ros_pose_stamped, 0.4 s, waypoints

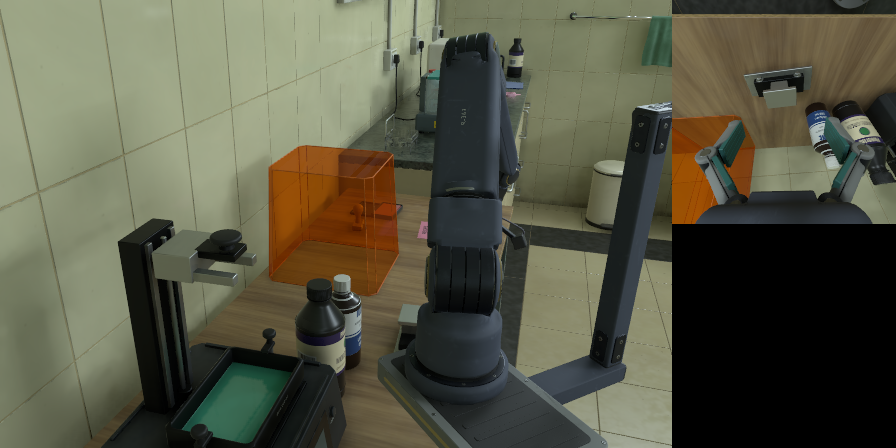R 454 -242 176, 22 30 -93, -73 69 5, 96. Camera -408 422 730, 83 -40 -39, -44 -90 -1
pose: {position: {x: 0.4540, y: -0.2416, z: 0.1762}, orientation: {x: -0.384, y: 0.904, z: 0.099, w: 0.162}}
gripper: {position: 0.0960}

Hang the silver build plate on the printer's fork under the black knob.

pose: {position: {x: 0.4625, y: -0.2394, z: 0.1223}, orientation: {x: -0.422, y: 0.887, z: 0.082, w: 0.169}}
